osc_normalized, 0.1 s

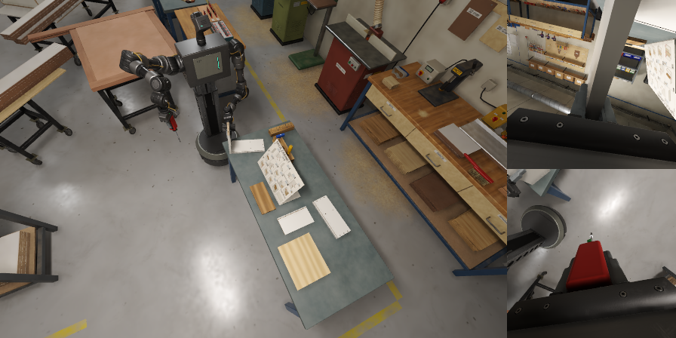R 520 -419 501, 0 1 -100, 78 -62 0, 42. L 521 -40 139, 92 -39 0, 39 92 0, 16. Base. Camera 1546 -411 1575, -41 25 -88, 47 88 4

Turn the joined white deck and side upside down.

[0.000, 0.000, 0.000, 0.000, 0.000, 0.000, 0.41, 0.000, 0.000, 0.000, 0.000, 0.000, 0.000, 1.00, 0.000, 0.000, 0.000]
